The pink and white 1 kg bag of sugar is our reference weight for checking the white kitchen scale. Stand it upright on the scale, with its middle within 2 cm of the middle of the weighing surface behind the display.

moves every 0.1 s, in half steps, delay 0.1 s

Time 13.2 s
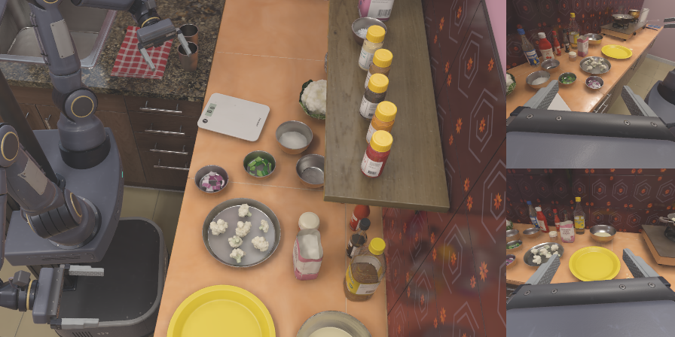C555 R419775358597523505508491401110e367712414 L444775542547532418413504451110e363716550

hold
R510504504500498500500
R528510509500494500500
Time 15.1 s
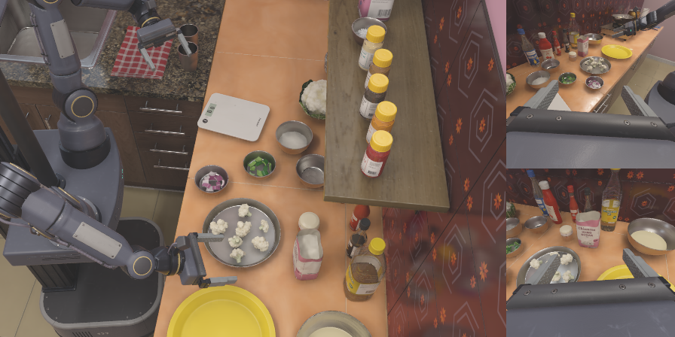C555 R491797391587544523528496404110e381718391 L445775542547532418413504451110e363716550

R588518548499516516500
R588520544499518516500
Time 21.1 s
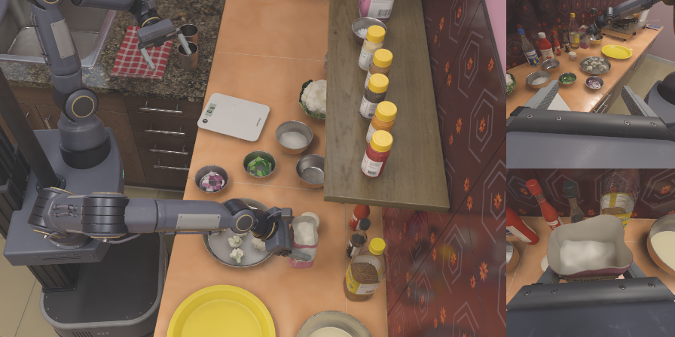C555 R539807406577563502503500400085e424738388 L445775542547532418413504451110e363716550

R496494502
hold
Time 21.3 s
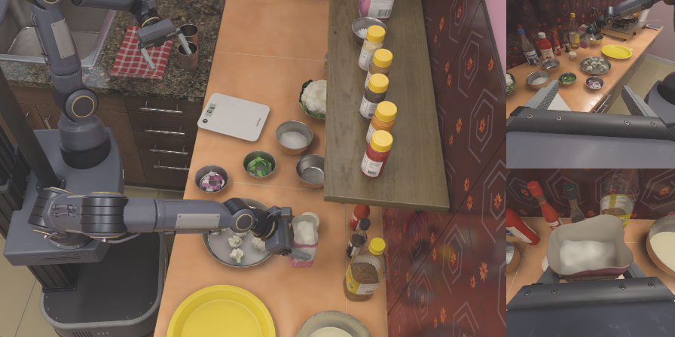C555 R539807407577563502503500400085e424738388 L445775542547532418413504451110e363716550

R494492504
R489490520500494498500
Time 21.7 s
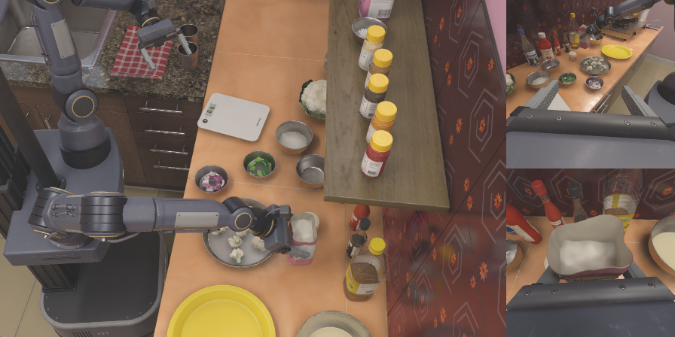C555 R538806409577563505506500400085e424737388 L445775542547532418413504451110e363716550

R460484592500478498500
R456484602500476500500
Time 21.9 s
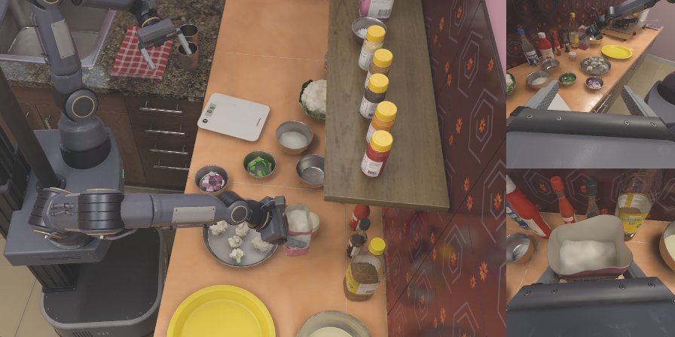C555 R534805420577563512515500401085e422735390 L445775542547532418413504451110e363716550

R455484608500474500500
R455486608500474500500
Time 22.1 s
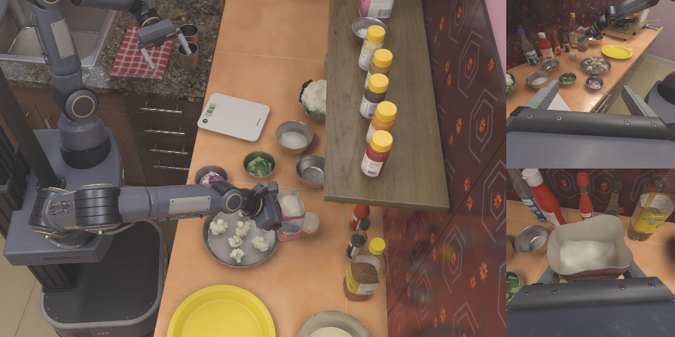C555 R530805429576563517522500402085e421734390 L445775542547532418413504451110e363716550

R455488612500476498500
R457488608500478498500
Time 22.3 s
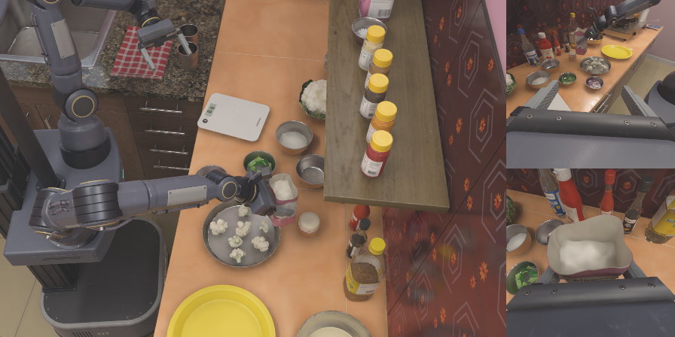C555 R526804441574563524531500405085e421733392 L445775542547532418413504451110e363716550

R455488612502478500500
R457488608500480500500
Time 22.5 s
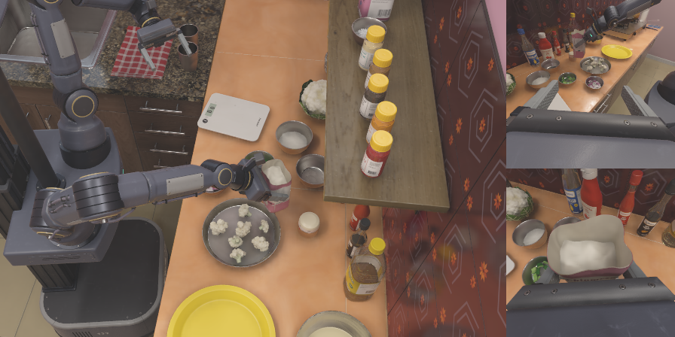C555 R522803453572563530539500408085e421732395 L445775542547532418413504451110e363716550

R459490610500480498500
R461492612502480498500e516498547
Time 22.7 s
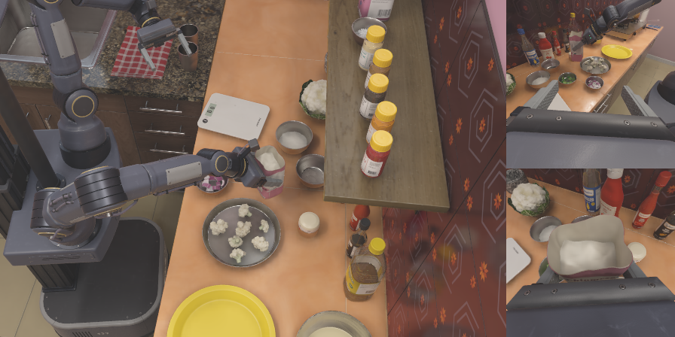C555 R518802464569563535545500411085e422731398 L445775542547532418413504451110e363716550

R463492611502482500500e518500549
R465492611500484500500
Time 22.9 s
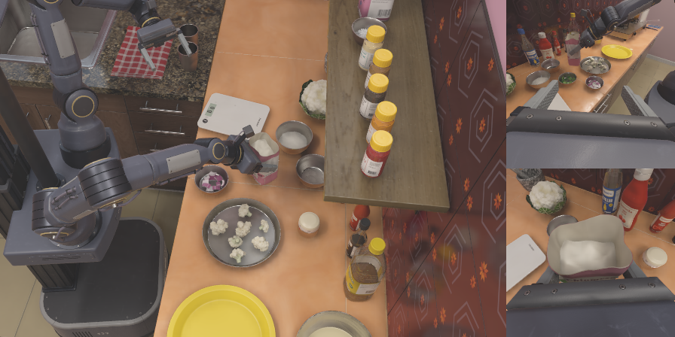C555 R513802480566563541553500415085e424731406 L445775542547532418413504451110e363716550

R465494609500484500500
R468496607500486498500
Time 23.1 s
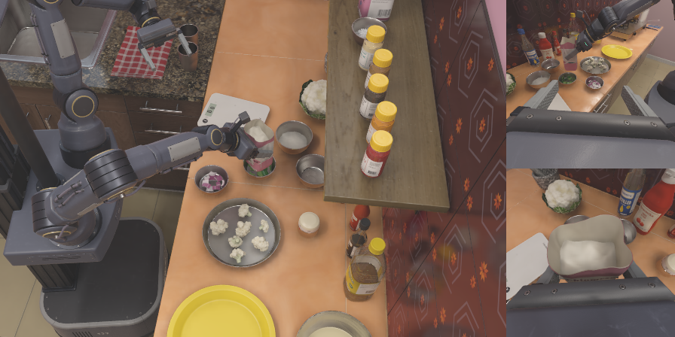C555 R510802489564564544557500418085e426731409 L445775542547532418413504451110e363716550

R470496607502488498500
R471496613502488498500
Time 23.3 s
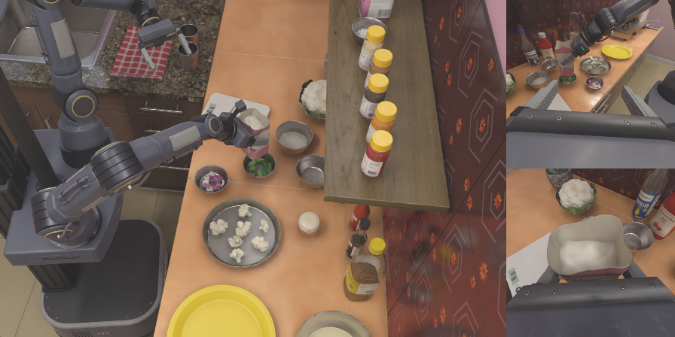C555 R508803500562563547561500421085e428732414 L445775542547532418413504451110e363716550

R473498609500488500500
R473498611500488500500
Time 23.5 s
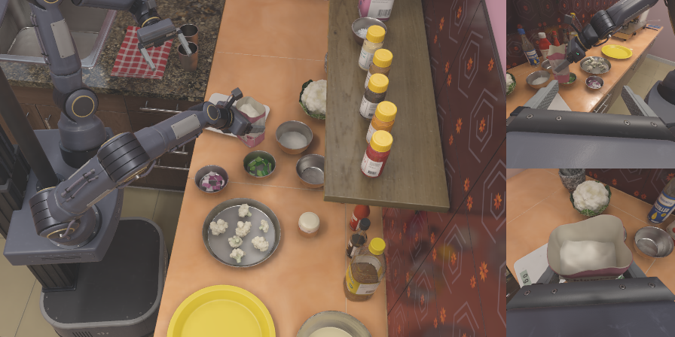C555 R505803513560563550564500423085e430733421 L445775543547532418413504451110e363716550

R476500607502490500500
R476506607502492498500
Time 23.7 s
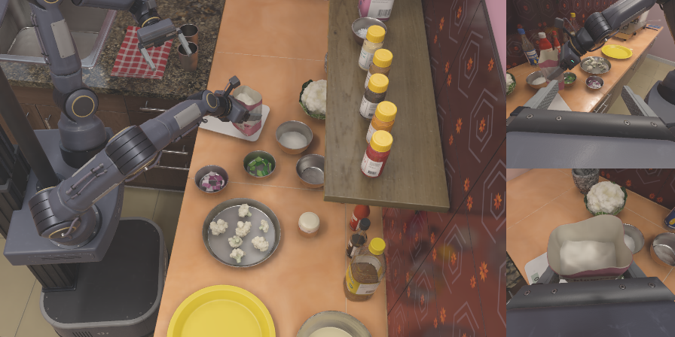C555 R502804525557564552567500426085e433736429 L445775543547532418413504451110e363716550

R476516601502494498500
R479538581
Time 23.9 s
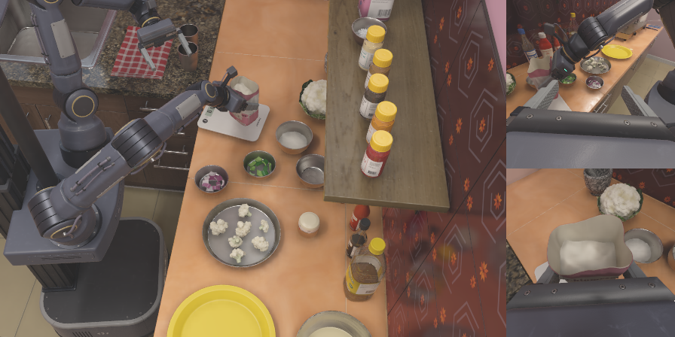C555 R500806537556563553569500428085e435739437 L445775543547532418413504451110e363716550

R486560555500498500500
R493560524500498500500
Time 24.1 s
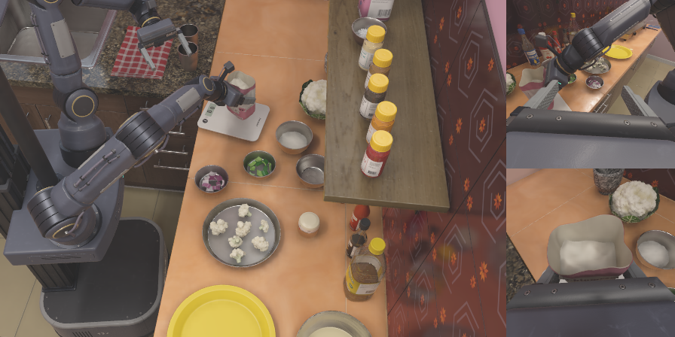C555 R498811545555563554570500428085e436743445 L445775543547532418413504451110e363716550

R498546504
R500528494
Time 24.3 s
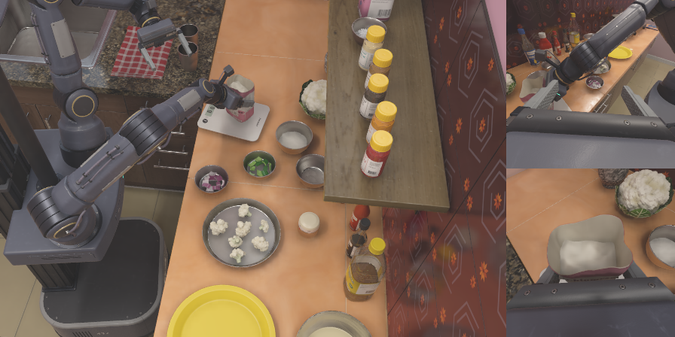C555 R498818548555563555571500429085e437746450 L445775543547532418413504451110e363716550

R496516494
R496506496
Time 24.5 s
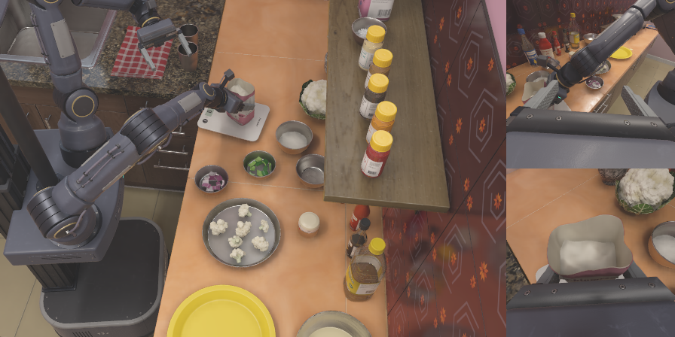C555 R498822548555563555570500429085e437748452 L445775543547532418413504451110e363716550

hold
R498498496
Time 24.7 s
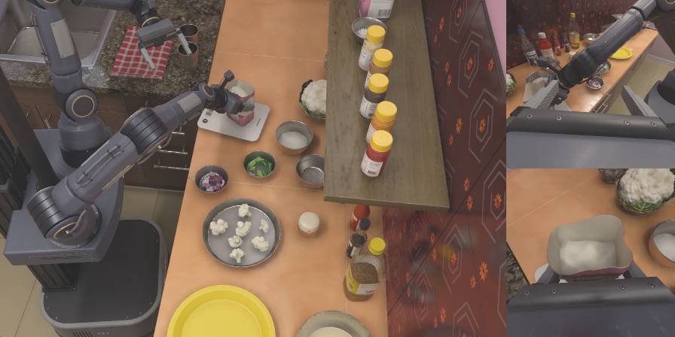C555 R498822548555563555571500429085e437748452 L445775543547532418413504451110e363716550

hold
R500502496500500500525
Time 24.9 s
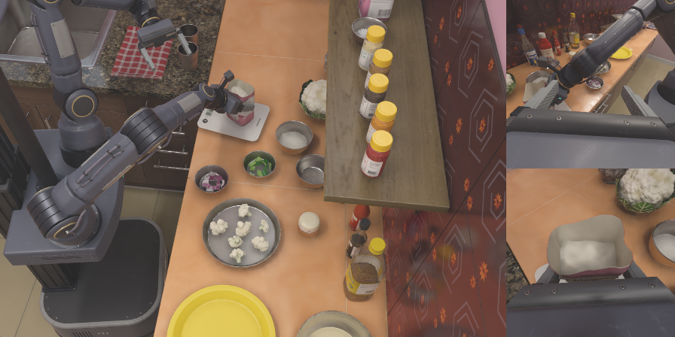C555 R498822548555563555571500429085e437748452 L445775543547532418413504451110e363716550

hold
hold
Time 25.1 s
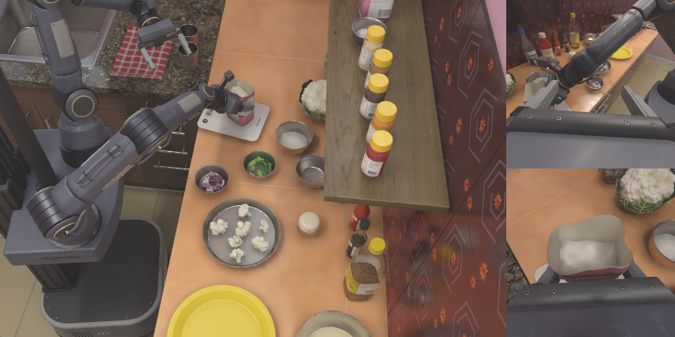C555 R498822548555563555571500429085e437748452 L444775543547532418413504451110e363716550

hold
R498502498
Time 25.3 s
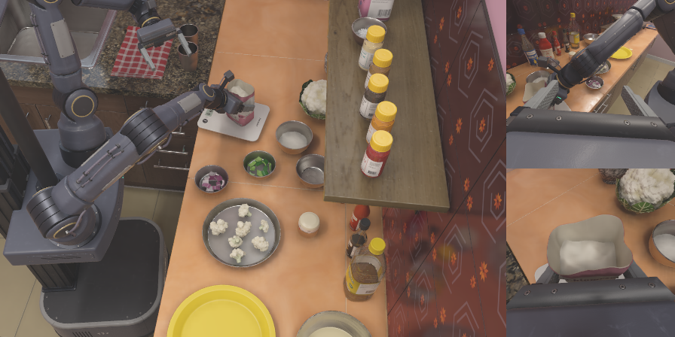C555 R498822547555563554571500429093e437748452 L445775543547532418413504451110e363716550

hold
R494494498
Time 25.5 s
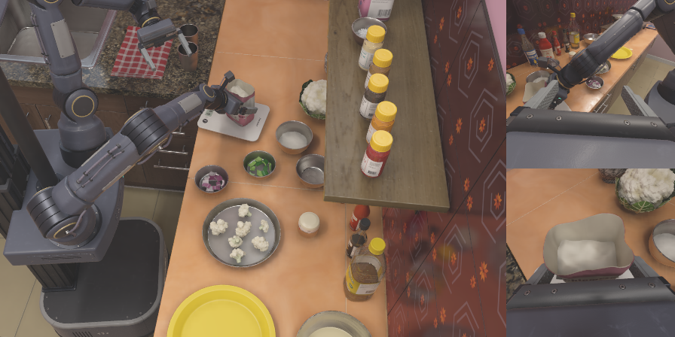C555 R498823547555563555571500429110e437748452 L445775543547532418413504451110e363716550

R489486488
R477472475
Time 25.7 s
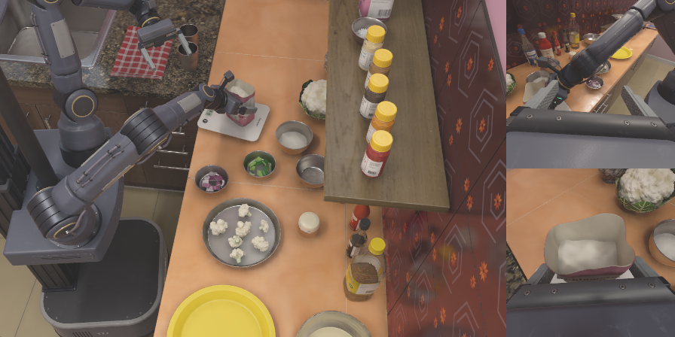C555 R498822547555563555571500429110e437748452 L445775543547532418413504451110e363716550

R464458462
R454446454e462440462
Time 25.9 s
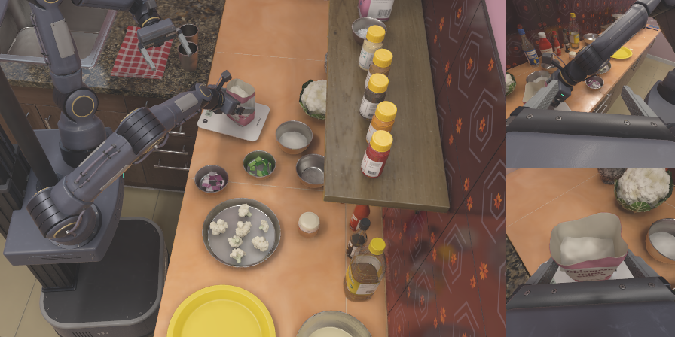C555 R495819544555563555571500429110e436745450 L445775543547532418413504451110e363716550

R450444450e456440456
R452446454e462450452
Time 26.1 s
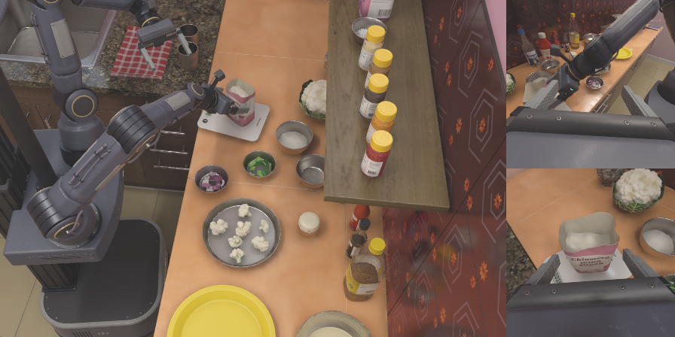C555 R490813539555563555571500429110e432738446 L445775543547532418413504451110e363716550

R462460462e474466461
R473470473e481478471
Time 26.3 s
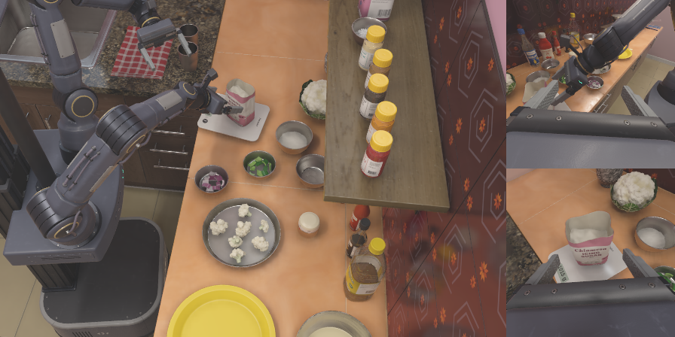C555 R485807535555563555571500429110e427733441 L445775543547532418413504451110e363716550

Re491492488
R496496496
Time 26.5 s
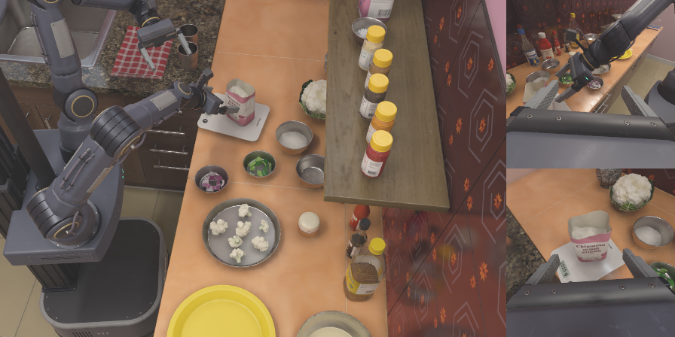C555 R483805532555563555571500429110e425730438 L445775543547532418413504451110e363716550

R498498498
hold
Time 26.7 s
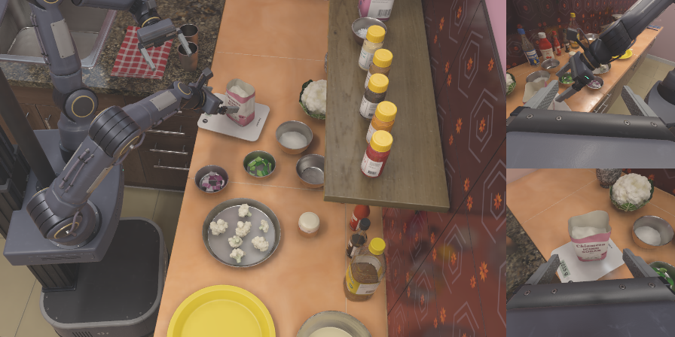C555 R483805533555563555571500429110e424730437 L445775543547532418413504451110e363716550

hold
hold
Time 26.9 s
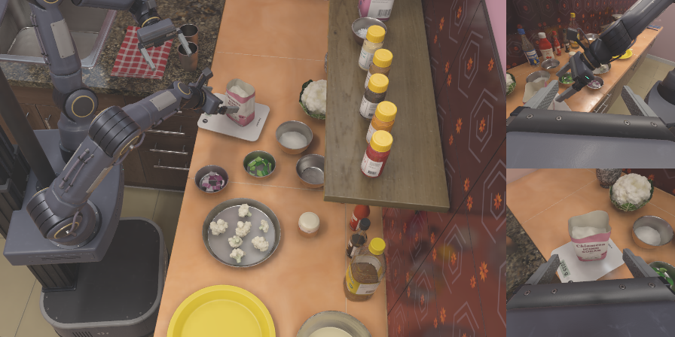C555 R483805532555563555571500429110e424730437 L445775543547532418413504451110e363716550

hold
hold
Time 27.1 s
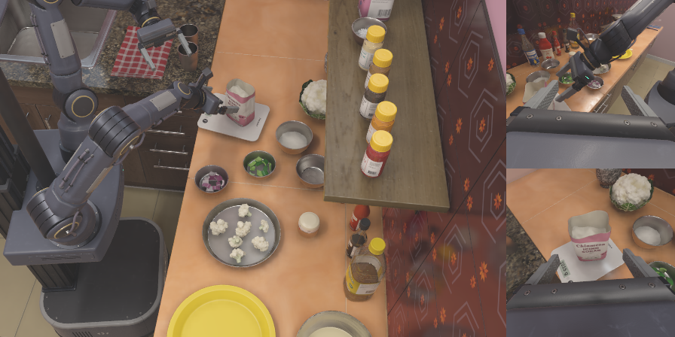C555 R483805532555563555571500429110e424730437 L445775543547532418413504451110e363716550

hold
hold
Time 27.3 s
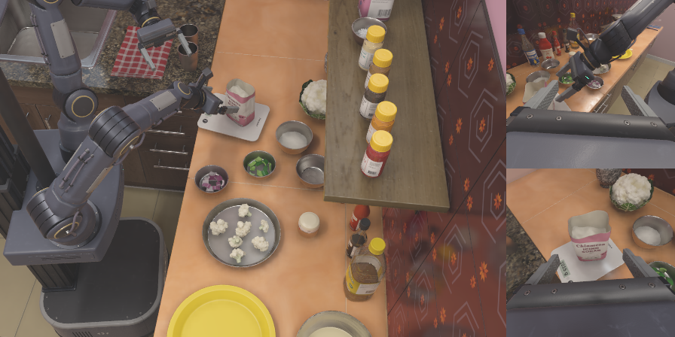C555 R483805532555563555571500429110e424730437 L445775543547532418413504451110e363716550

hold
hold
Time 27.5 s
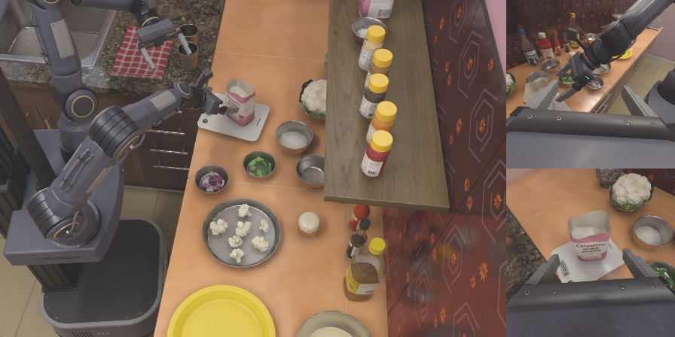C555 R483805532555563555571500429110e424730437 L445775543547532418413504451110e363716550

hold
hold
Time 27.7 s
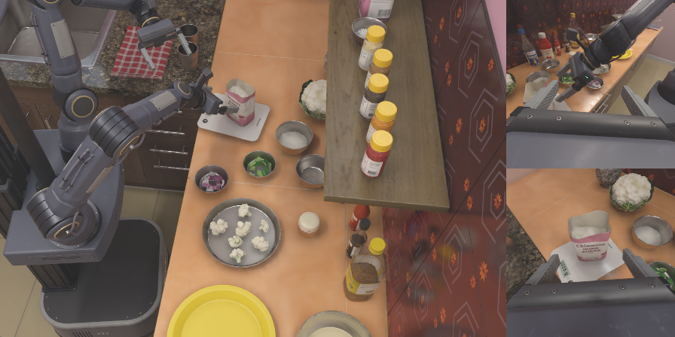C555 R483805532555563555571500429110e424730437 L445775543547532418413504451110e363716550

hold
hold
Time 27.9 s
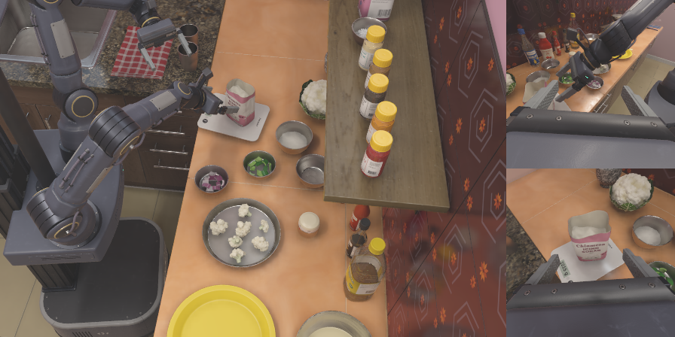C555 R483805532555563555571500429110e424730437 L445775543547532418413504451110e363716550

hold
hold
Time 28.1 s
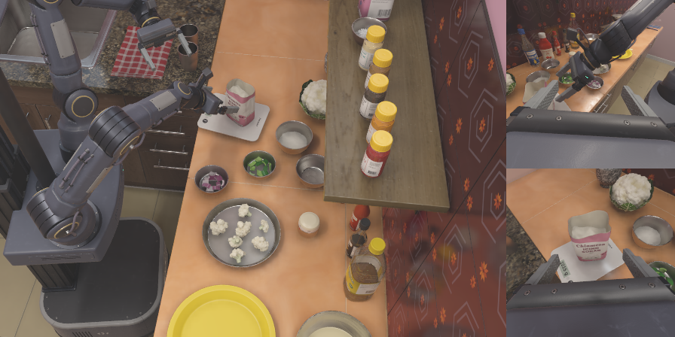C555 R483805532555563555571500429110e424730437 L445775543547532418413504451110e363716550

done
